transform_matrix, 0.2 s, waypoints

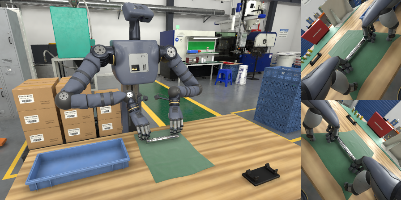R 378 -72 835, -1 0 -100, 96 29 -1, 39, tips 15 20 124, 21 74 125, 4 73 125, -12 73 122, -28 76 109. L 387 99 835, 0 0 -100, -92 39 0, 37, tips 15 -21 125, 21 -74 125, 4 -72 125, -12 -73 122, -27 -75 109. Base. Camera 1129 -337 1310, -87 36 -33, 38 93 0
right matrix: -0.291 0.957 -0.008 0.378 0.957 0.291 0.002 -0.072 0.004 -0.008 -1.000 0.835; gripper: 0.039; thumb: 0.015 0.020 0.124; index: 0.021 0.074 0.125; middle: 0.004 0.073 0.125; ring: -0.012 0.073 0.122; little: -0.028 0.076 0.109
left matrix: -0.394 -0.919 -0.003 0.387 -0.919 0.394 0.001 0.099 0.001 0.003 -1.000 0.835; gripper: 0.037; thumb: 0.015 -0.021 0.125; index: 0.021 -0.074 0.125; middle: 0.004 -0.072 0.125; ring: -0.012 -0.073 0.122; little: -0.027 -0.075 0.109
base: 0.000 0.000 0.000

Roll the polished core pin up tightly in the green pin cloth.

right matrix: -0.291 0.957 -0.009 0.380 0.957 0.291 0.002 -0.073 0.004 -0.008 -1.000 0.831; gripper: 0.030; thumb: 0.015 0.024 0.124; index: 0.021 0.070 0.126; middle: 0.004 0.068 0.125; ring: -0.012 0.069 0.122; little: -0.028 0.072 0.109
left matrix: -0.394 -0.919 -0.010 0.389 -0.919 0.394 0.006 0.099 -0.001 0.012 -1.000 0.831; gripper: 0.030; thumb: 0.015 -0.025 0.124; index: 0.021 -0.069 0.125; middle: 0.004 -0.068 0.125; ring: -0.012 -0.069 0.122; little: -0.027 -0.071 0.109
